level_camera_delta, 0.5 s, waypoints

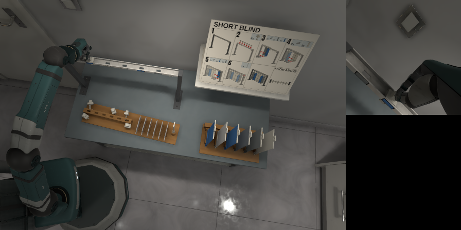R -361 933 529, 13 99 2, 16 -4 99, 0, tips 14 42 124, 17 54 125, 6 44 68. Base. Camera 1316, 1 96 27, 100 -1 0

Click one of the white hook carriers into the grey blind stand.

R501480502497500501500t502511496i502488496m500501497 B500500500
